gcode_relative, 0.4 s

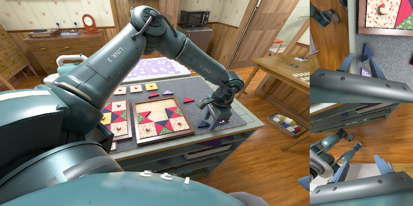R 374 -184 175, -19 13 -97, 81 -55 -23, 75. L 493 58 54, 0 0 -100, 75 66 0, 49. Base. Head 38 43. Camera 94 52 469, 57 45 -68, 62 -78 0

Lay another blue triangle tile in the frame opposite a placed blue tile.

T2 G91 G1 X1.4 Y0.1 Z-5.0 A0.1 B0.1 C0.4 S49.2
